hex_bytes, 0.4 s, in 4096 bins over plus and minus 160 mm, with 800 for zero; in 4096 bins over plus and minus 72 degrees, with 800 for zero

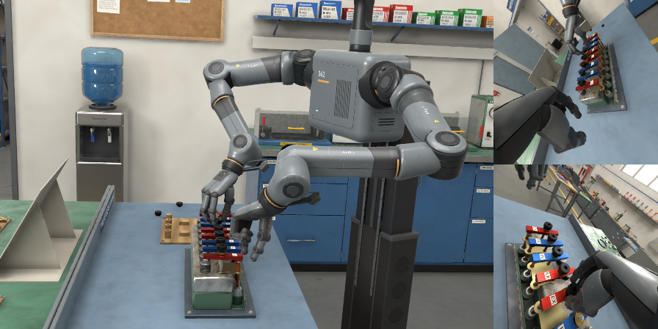R -52 538 1595, -1 100 1, -70 0 -71, 25, tips 17 26 124, 25 67 125, 6 68 124, -13 41 65. L 30 503 1264, -13 98 -11, 66 0 -75, 13, tips 16 -26 123, 25 -67 125, 6 -43 74, -13 -40 67. Base. Camera 719, 1 23 97, 100 -5 0

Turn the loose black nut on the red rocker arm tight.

7F97F7808807806357BD78008008008008008008008008008017F9815800800800800800800DD7800800800800800800800800800800800800800800800
